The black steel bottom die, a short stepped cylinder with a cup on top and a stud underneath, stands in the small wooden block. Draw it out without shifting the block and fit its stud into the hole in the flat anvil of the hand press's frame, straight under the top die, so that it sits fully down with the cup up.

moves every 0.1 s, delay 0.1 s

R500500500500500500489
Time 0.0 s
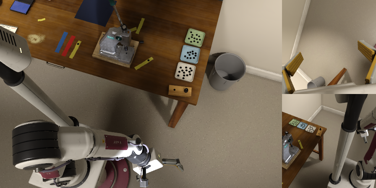C570 R533765264550581470414541468144

R501501504500498501500
R502502509500495502500
R505504518500490503500
R506506524500486504500
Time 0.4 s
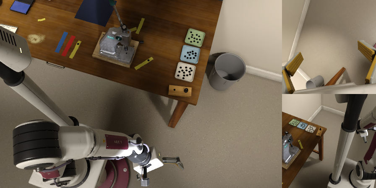C570 R534766266550582471415539465144

R509508533500479505500
R510509539500473507500
R512510545500468507500
R512510546501466506500
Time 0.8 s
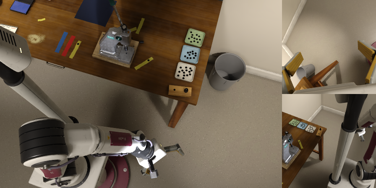C570 R537769278549585484425533443143

R513510547501465503463
R512510547501465502460
R511509542501469500469
R508506532501475500500
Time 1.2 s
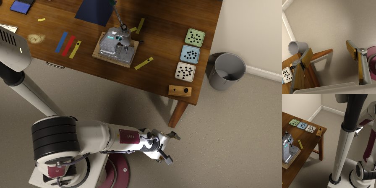C570 R541773295548588505454530417089

R506504524501481499500
R505504520501484498500
R505504521501485498489
R507505526501481496500
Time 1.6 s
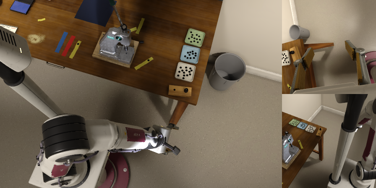C570 R544775304546587517475531408085

R509507533500477494500
R511508539500472492489
R512509544500469491500
R512509545501468489492
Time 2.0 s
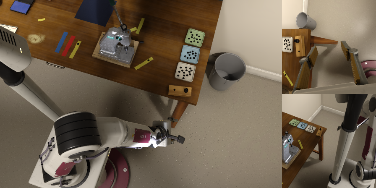C570 R548778318545584532510531405067

R511509546501468487500
R512509547501469484500
R512510547501469482500
R513511547500470481500
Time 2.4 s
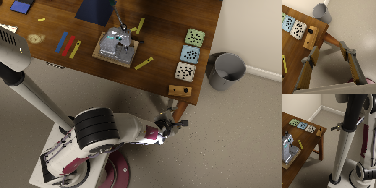C570 R552781335543576549550525417059

R514514546500471479500
R514515543500474479500
R514517535500480482500
R512515527500485486500
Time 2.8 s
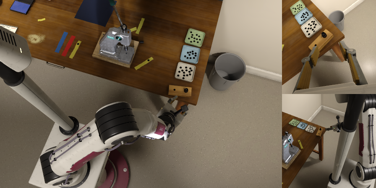C570 R557786349542567561576511436059

R509513521500490489500
R507509514501493492500
R503505508
hold
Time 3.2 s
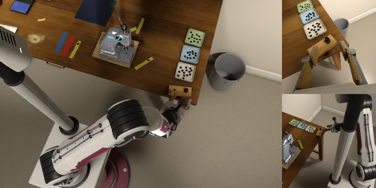C570 R560790356542561567585500447059

R500501500500500500500
hold
hold
R503505506
R505510513500500500496
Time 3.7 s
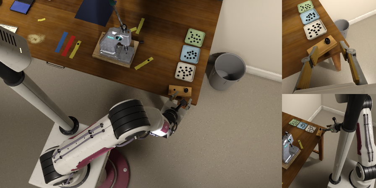C570 R560790357542561567585500447059

R508515520
R510517523500500500491
R511519524
R511519524500500500496
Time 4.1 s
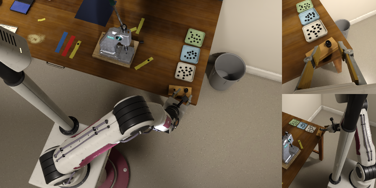C570 R563796363542561567585500447050

R509518521
R509516517
R506513513
R505510509
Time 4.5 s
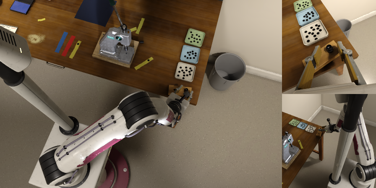C570 R567802370542561567585500447046

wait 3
R500500500500500500460
R500500500500500500460
R500500500500500500460
hold
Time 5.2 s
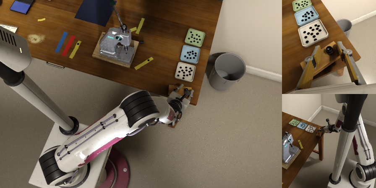C570 R568804372542561567585500447046

hold
R500500500500500500465
hold
hold
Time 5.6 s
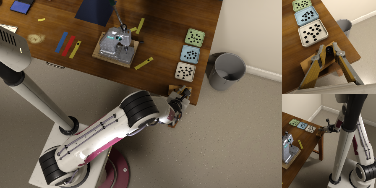C570 R568804372542561567585500447020

R500499500
R500495500
R500490500
R500483500
R499478502
R490477510500499500500
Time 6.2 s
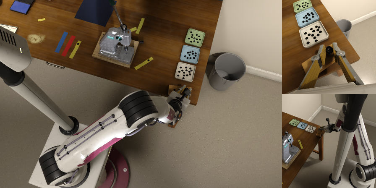C570 R568800372542561567585500447020

R480481520500498500500
R469488530500493500500
R464493535500487500500
R459498537500482500500
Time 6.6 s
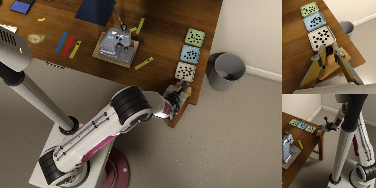C570 R560794380539561569587500451020

R457498537500481500500
R455499535500481500500
R454498533500481500500
R453499530501481501500
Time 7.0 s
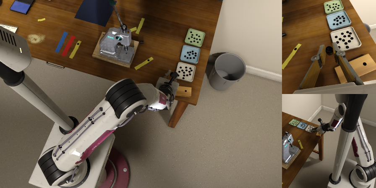C570 R545793393523561576596499472020

R451499528501481501500
R450499526500481501500
R448499524500481500500
R448499521500481500500
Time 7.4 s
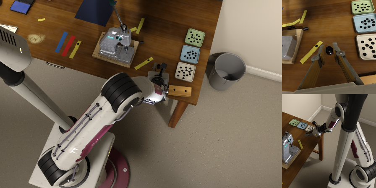C570 R530793402507561579600500492020

R447499519500481500500
R448499516500482501500
R451499514500483501500
R456499511501485501500
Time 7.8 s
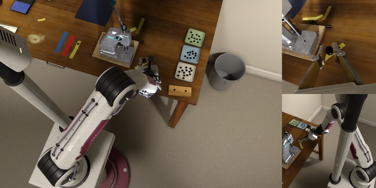C570 R511792409489562578599499515020

R462500510501488500500
R470500507500493500500
R476500506
R486499503
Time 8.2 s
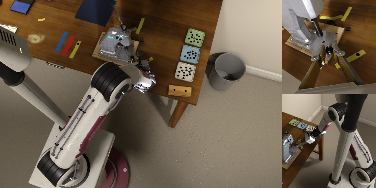C570 R495792413477561575595500530020

hold
hold
hold
R499501503503500501500
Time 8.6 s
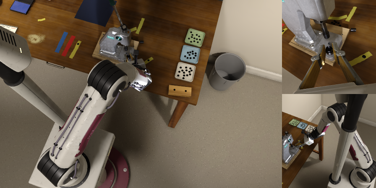C570 R493792414476561575595500530020

R498501506506500502500
R497502510509500503500
R496502512511500504500
R496503513511500504500
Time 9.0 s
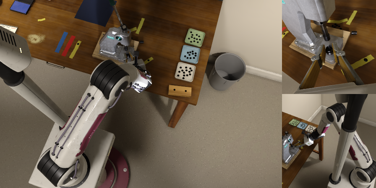C570 R492792416475555579595500530020

R496502512510500503500
R496501511508500502500
R497500510505500501500
R498501507503500501500
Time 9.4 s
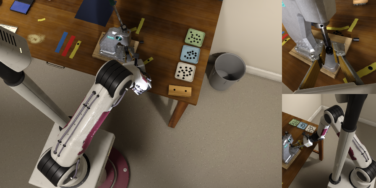C570 R490793421473544585595500530020

R499500505
hold
hold
hold
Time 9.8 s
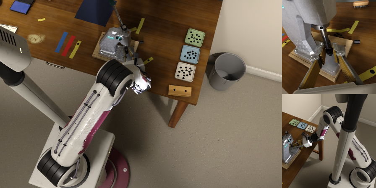C570 R490793422473543586595500530020

hold
R500501499
R500503499
hold
R500503500
R500501499
R500502499
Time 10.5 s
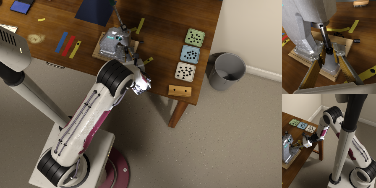C570 R490794422473543586595500530020

R500501498499500500500
R500501499497500499500
R499501501493500498500
R499502502489500496500
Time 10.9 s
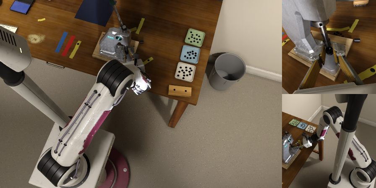C570 R490794422473544586595500530020

R499503503487500496500
R499504503487500496500
R499506503491500497500
R499506502494500498500
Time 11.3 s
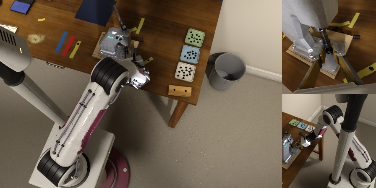C570 R490796423475556579595500530020

R500505501
hold
hold
R500500500
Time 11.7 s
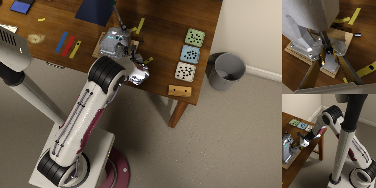C570 R490797424476561576595500530020

hold
hold
hold
R500500500500500500519
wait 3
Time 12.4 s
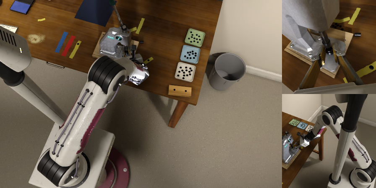C570 R490797424476561575595500530026

hold
hold
R501499499
R503497492
R506494483500500500505
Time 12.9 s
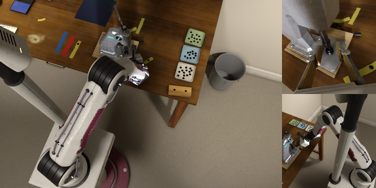C570 R490797423476561575595500530039

R509488473
R511483466500500500507
R512479461
R513479459
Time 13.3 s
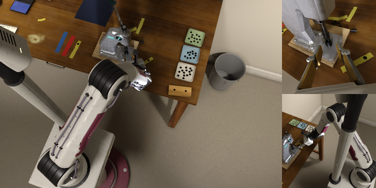C570 R493791412476561576595500530045

R512480463
R510483470
R506490482
R502496492
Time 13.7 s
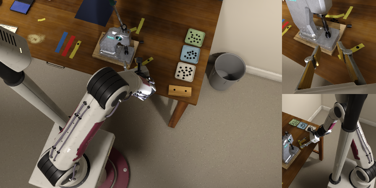C570 R497785401476561576595500530046

hold
hold
hold
R500500500
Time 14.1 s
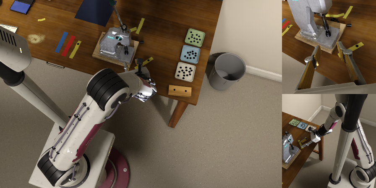C570 R497785400476561576595500530046

hold
hold
hold
hold
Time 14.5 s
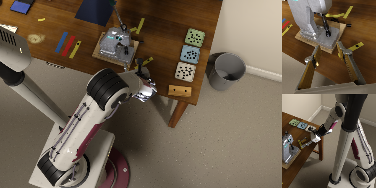C570 R497785400476561576595500530046

hold
hold
hold
hold
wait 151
done
